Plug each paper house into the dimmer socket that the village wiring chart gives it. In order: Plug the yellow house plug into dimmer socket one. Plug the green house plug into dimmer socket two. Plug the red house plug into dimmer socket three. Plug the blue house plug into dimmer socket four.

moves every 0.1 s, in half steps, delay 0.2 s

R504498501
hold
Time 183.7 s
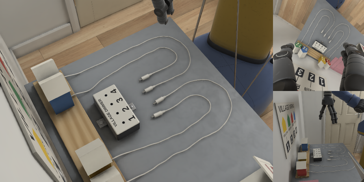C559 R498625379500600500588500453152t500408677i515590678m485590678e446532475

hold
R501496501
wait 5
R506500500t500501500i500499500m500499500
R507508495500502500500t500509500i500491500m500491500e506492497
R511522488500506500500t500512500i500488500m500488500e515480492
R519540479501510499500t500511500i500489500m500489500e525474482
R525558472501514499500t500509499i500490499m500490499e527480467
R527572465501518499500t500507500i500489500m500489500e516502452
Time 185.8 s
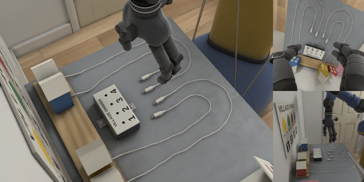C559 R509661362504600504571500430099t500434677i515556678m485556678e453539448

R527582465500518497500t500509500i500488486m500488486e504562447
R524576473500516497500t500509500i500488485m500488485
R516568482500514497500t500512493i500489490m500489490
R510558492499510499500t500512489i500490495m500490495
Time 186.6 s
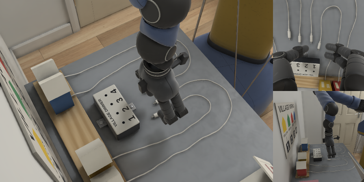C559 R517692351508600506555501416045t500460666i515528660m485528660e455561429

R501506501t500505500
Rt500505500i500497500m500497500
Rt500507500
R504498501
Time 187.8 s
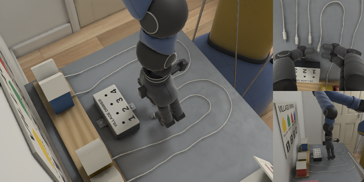C559 R517697351508600506553500416018t500478658i515519660m485519660e455564428

hold
hold
R501504499
R500512497
R496520496
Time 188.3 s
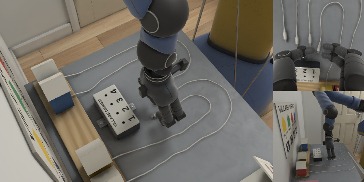C559 R517697351508600506553500416019t500478659i515520660m485520660e455563428

R494524495500498500500
R494524495
R498520496
R503514500
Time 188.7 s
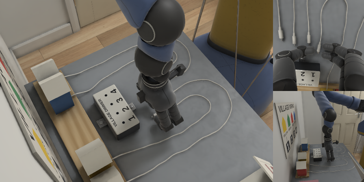C559 R516702350508599506554500416020t500478659i515520660m485520660e455566427

R509510505
R515506508
R520502510e504498496
R519502509e505498494
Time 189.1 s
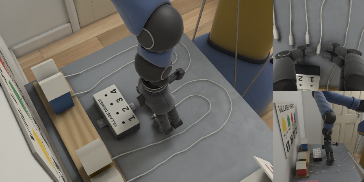C559 R517705350508599506554500416019t500478659i515520660m485519659e454569426

R516504506m500501502e501504496
R509504505500500500500m500502502e496514499
R504506504e494514500
Rm500503503e499510499
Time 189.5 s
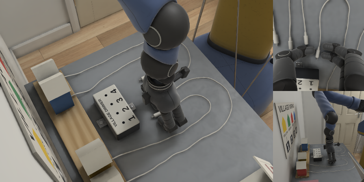C559 R519705351508600505554500416018t500479658i515520660m485518658e455568425

hold
Rm500503504
Rt500499501m500504504
hold
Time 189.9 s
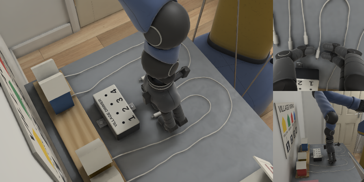C559 R519706351508600505554500416018t500479658i515520660m485519658e455569425

R503502503t500499502m500504505
R503500503t500503501i500496500m500499503
Rt500505501i500495500m500497502
Rt500505500m500496501
Rt500504500i500495500m500496501
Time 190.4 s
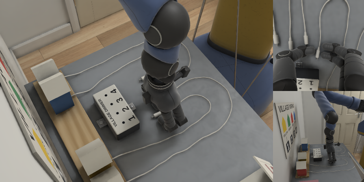C559 R519705351508600505554500416016t500480659i515519660m485518660e455568426

R501502501t500504500i500495500m500496501
Ri500495500m500496501
Rt500503500i500495500m500496501
Rt500498500i500495500m500501501
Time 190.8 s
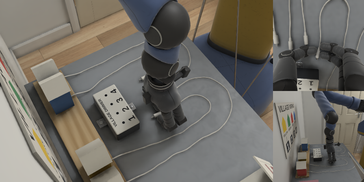C559 R520705351508600505554500416005t500485659i515513660m485513659e455568425

Ri500494500
Ri500494499
Ri500494499
Rt500503499i500498498m500499500
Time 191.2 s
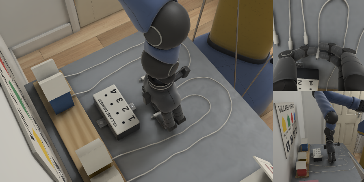C559 R520705351508600505554500416004t500484659i515508661m485512659e455569425

Rt500508496i500495496m500495498
R501500501t500512494i500492495m500492497
R501496501t500512493i500491494m500491496
R501490501t500510495i500492495m500492497
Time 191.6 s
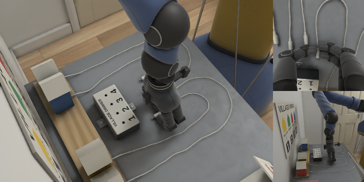C559 R520705351508600505554500416001t500486658i515506660m485512659e455569425

R503484503t500509495
R504472501t500507496i500494496m500493497
R503466500
R503468500
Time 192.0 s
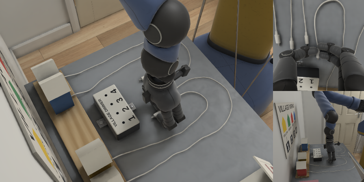C559 R519703352508600505554500416000t500487658i515506660m485512660e455568426

R501476501
R501486501
hold
hold
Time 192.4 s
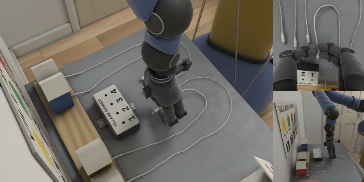C559 R520698352508600505554500416000t500487658i515506660m485513660e455565427

R500492500498504496500
R496486499497508492500e481502524
R490478499495514488500e468504541
R489470498492520485500e453516558
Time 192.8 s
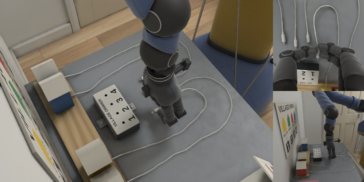C559 R519697351510599504552498415000t500487658i515506660m485513660e454565429

R486464498489524479500t500508496i500493496e442526577
R484460497487526475500
R483460498489528474500t500509495i500492496m500491496
R483460495489528474500t500510494i500491495m500490495
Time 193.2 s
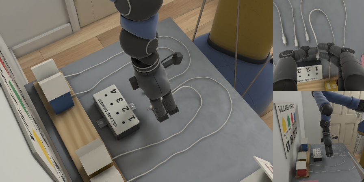C559 R517691351522597496539487409000t500487658i515506660m485513660e446566440

R483464495489528474500t500511493i500490494
R484470497487528475500m500490495
R486476498487528475500
R484482497489528474500e462546584
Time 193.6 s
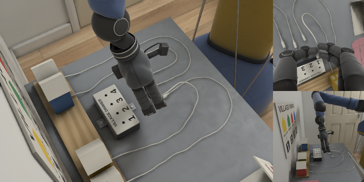C559 R513683349537591482516475405000t500487658i515505660m485512660e435573458

R483490498489528474500
R484492497487528475500
R486494498487528475500
R484494497486530474500
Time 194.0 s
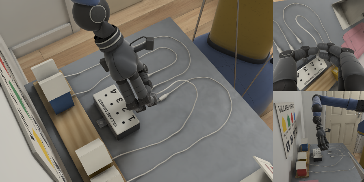C559 R509680348547581466491466406000t500487658i515505660m485512660e428582474

R486496498486528474500
R486496498486528474500
R486494498487528475500
R486496498487528475500e492544563
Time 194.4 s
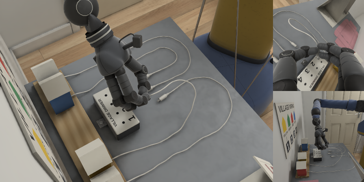C559 R506679347552569450466462414000t500487658i515505660m485512660e423594490

R487496496486528474500e493540558
R486498495486530474500e496544553
R486502498487530475500
R486502498487528475500
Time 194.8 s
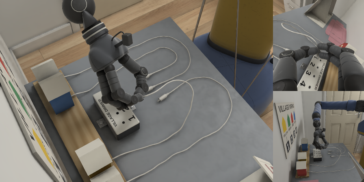C559 R502678345551554434443464426000t500487658i515505660m485512660e422602502

R486502495486528474500
R486504495486528474500
R486506495487530475500
R486504495487530475500
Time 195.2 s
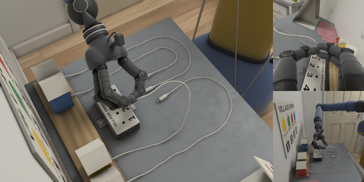C559 R499678344545539420423471443000t500487658i515505660m485512660e422611511

R486504495486530477500
R486504495486528477500
R488506495486528477500e506540500
R493508493487528475500e507542490
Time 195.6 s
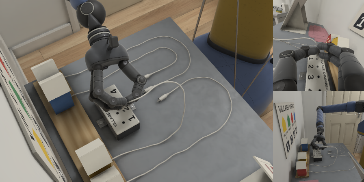C559 R494679342532526409409482463000t500487658i515505660m485512660e422619515

R498510496487528475500e508548485
R501512499489526479500e509552484
R501512501489520485500e508542485
R503510500492514490500
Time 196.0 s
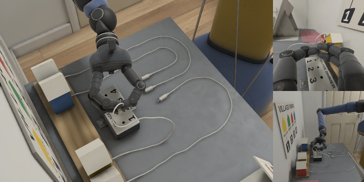C559 R492680341517514402402497482000t500487658i515504659m485512660e424627514

R503508500495508493500
Rt500510494i500492496m500491496
R504500501t500508496i500494497m500493497
R504498501499502501500
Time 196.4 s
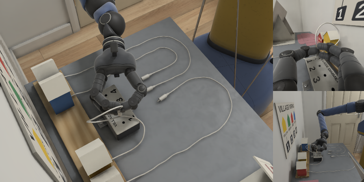C559 R491683341510509401400504491000t500487658i515504659m485512660e425634511

hold
Rt500509495
R503496500
hold
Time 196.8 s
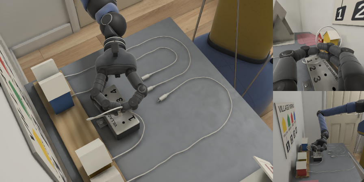C559 R491683341509508401400503492000t500487659i515505660m485512660e425635511

hold
R504498498
R507500495
R510504492500498500500
R510506492
R510506492500500503500
R508504494500500503500
